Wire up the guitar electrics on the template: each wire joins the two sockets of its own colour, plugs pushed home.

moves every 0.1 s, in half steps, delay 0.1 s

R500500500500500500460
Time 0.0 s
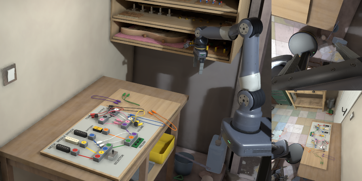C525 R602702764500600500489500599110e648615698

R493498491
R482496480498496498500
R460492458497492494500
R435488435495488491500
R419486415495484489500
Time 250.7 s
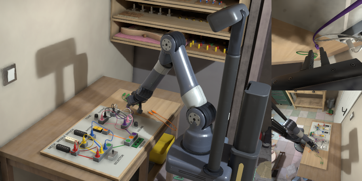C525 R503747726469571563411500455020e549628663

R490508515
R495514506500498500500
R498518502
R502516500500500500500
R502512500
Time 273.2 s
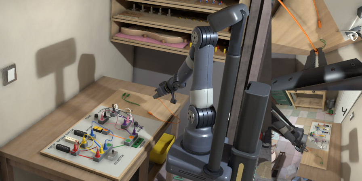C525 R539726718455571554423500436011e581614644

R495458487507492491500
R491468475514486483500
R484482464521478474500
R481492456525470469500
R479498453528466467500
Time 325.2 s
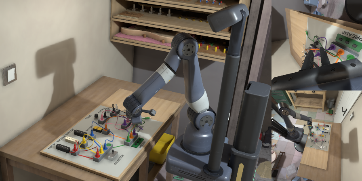C525 R514725651516569570511570429021e557618621

R517500530508542539500
R517500530508542539500
R519498532508542537500
R517498532510544537500
R517500532510544537500
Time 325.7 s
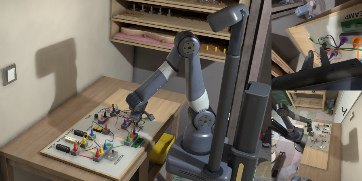C525 R519725659519570569458569442021e559617624

R517500530510544537500
R519500530510544537500
R517500530510544537500
R517498532512544539500
R517498532512544537500
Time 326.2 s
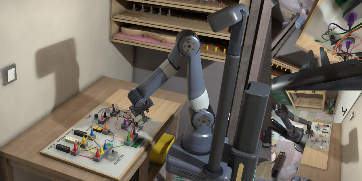C525 R523725668523570568417550475021e561616628

R517500530512546537500
R517500530512546537500
R519500530514546538500
R517506530513542534500
R513518526511538529500
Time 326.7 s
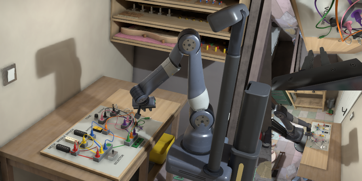C525 R528725676527570566404518520021e562616631

R510536519510530523500
R507554513506518515500
R503564506503508508500
R502564502
R502552500
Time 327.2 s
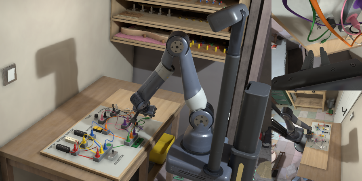C525 R530738680528570565408501539021e551620634

R502534500
R502518500
hold
R500500500
hold
hold
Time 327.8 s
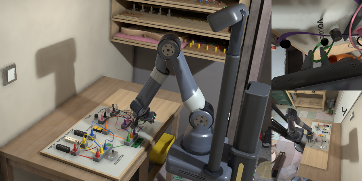C525 R530745680528570565408501539021e542624636

R501500508498504500523
R502502518498512502500
R504504535496522504500
R505504549494528503500
R504506557494532503500
R504506557493534505500
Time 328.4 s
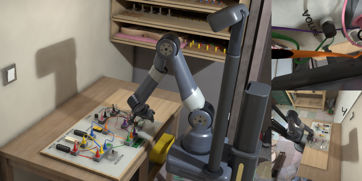C525 R530746687536573558415501552044e542625642

R504506543494526503500
R503506528496516502500
R502512514500508502500
R502518504
R500518500
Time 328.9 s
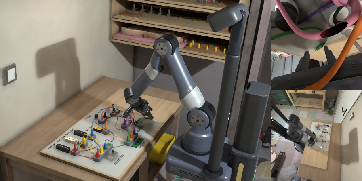C525 R530749697545576546428501569044e540629651

R502514500
R502514500
R502512498498500500460
R504512498496500500460
R506510497496500498460
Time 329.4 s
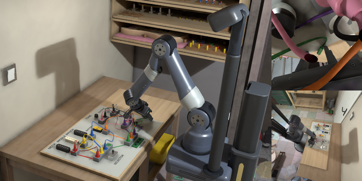C525 R530750697545576548428499569041e538630652

hold
R510510499496500498500
hold
hold
hold
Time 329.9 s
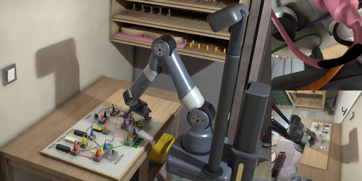C525 R529751696545576547427500569000e538630652

R508508503
hold
hold
R508500503498500500526
R508492503
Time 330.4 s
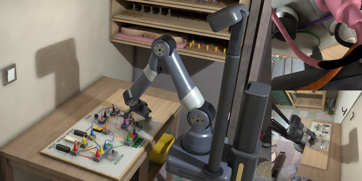C525 R530751696545576547427501569000e538630652

R506486503
R504482500
hold
hold
hold
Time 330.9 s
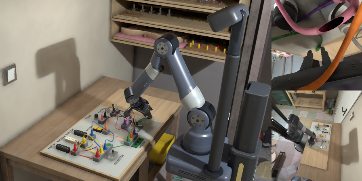C525 R531748697545577546427501569026e541628651

hold
hold
R502500502500508500496
R502500504500516500500
R505502509500528500500
